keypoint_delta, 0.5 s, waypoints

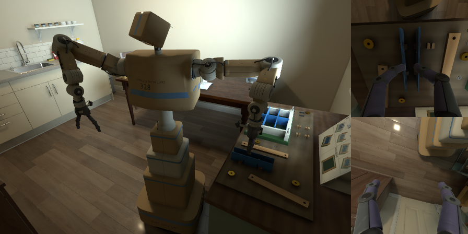R -541 566 917, 0 100 1, 95 0 -30, 126, tips 0 -74 146, 0 74 147. L 332 615 721, 0 100 0, 53 0 85, 18, tips 0 17 146, 0 -17 147. Base. Camera 713, -3 49 87, 100 6 0

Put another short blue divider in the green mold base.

R501499505500500499500500499 L501499505498499495502499503t500500500i500499500 B517502500
